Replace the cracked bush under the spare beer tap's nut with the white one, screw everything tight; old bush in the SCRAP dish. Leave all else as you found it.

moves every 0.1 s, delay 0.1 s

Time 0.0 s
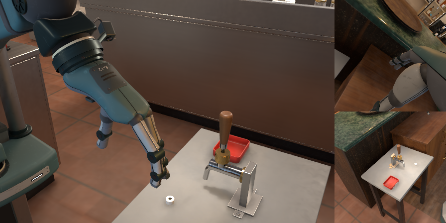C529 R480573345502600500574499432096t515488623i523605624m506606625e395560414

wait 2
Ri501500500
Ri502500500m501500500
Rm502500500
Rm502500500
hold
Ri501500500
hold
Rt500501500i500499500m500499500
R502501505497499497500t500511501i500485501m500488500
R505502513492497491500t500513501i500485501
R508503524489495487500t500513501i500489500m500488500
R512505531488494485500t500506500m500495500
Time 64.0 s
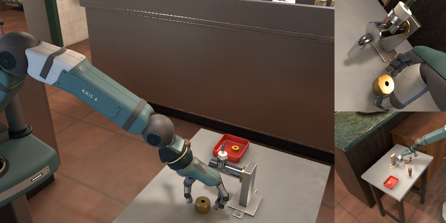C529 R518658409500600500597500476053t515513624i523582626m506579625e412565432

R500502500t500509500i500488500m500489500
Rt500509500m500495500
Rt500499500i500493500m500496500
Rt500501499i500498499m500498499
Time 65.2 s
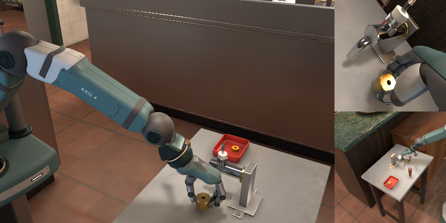C529 R518655409500600500597500476031t515522625i524569626m506568626e412565432

R503458503t500511498i499495499m500494498
R505452506500499500500t500512497m500493497
R507450509500498500500t500513497i499494498
R509450511500497501500
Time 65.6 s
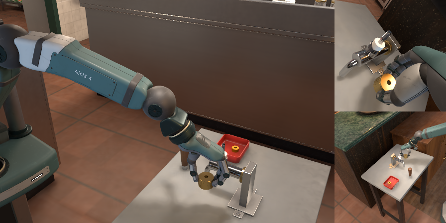C529 R519638411500600500597500477031t515522624i524568626m506568625e408562433

R512451514500497500500
R514454517500497500500t501513497i499495499
R516460519500497500500
R516469519500496500500
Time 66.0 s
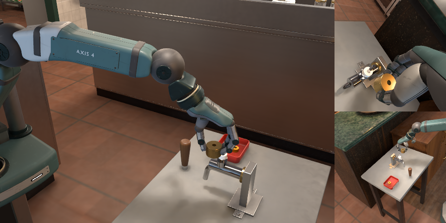C529 R524618417500600500598500481031t515522624i524568625m506567625e408562435

R516483518500496500500
R513495516500497500500
R509506511
R504512506
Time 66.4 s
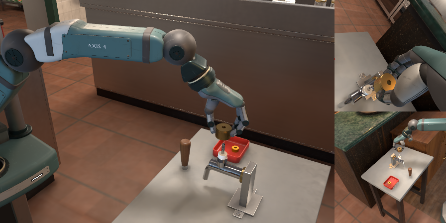C529 R530613423499600500599501486031t515522624i524568625m506568625e413566437

R501509501
R500504500
hold
hold
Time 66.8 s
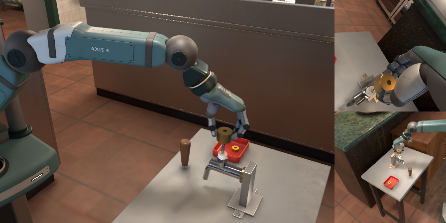C529 R531616424500600500599500486031t515522624i524568625m506568625e414566437

R500504500
R500510500
R500515500
R499515499
